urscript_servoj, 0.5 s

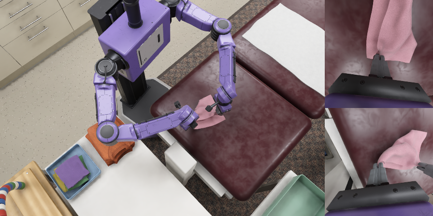R joints 81 53 93 110 -64 -89 92, 483 -147 841, 4 25 -97, 17 95 25, 3. L joints 85 11 89 69 54 104 -97, 560 4 832, 1 0 -100, -85 53 -1, 3. Torso joints 671. Base. Camera 654 -547 2024, -26 30 -92, 80 60 -4
servoj([1.4153, 0.9305, 1.6242, 1.9137, -1.1194, -1.5475, 1.5978]) # right
rq_move(247) # right
servoj([1.4910, 0.1920, 1.5481, 1.2065, 0.9372, 1.8164, -1.6853]) # left
rq_move(247) # left
set_torso([0.671])
set_base([0.000, 0.000, 0.0000])

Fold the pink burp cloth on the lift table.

servoj([1.4724, 0.9280, 1.6157, 1.9337, -1.0728, -1.5767, 1.7298]) # right
rq_move(240) # right
servoj([1.5229, 0.2489, 1.5604, 1.2903, 0.9396, 1.8532, -1.6289]) # left
rq_move(240) # left
set_base([0.000, 0.000, 0.0003])
